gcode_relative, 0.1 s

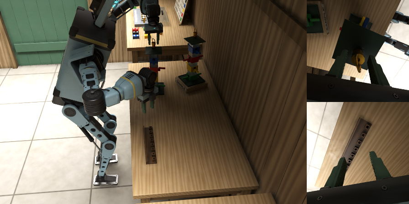R 346 -398 971, -1 0 -100, 77 64 0, 48. L 416 73 1125, -1 -1 -100, -100 -10 1, 42. Base. Camera 287 -1628 1968, 6 79 -61, 100 -8 -1

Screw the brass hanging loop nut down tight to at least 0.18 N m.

T2 G91 G1 X-0.3 Y-0.4 Z-0.2 A0.0 B0.1 C11.2 S41.9
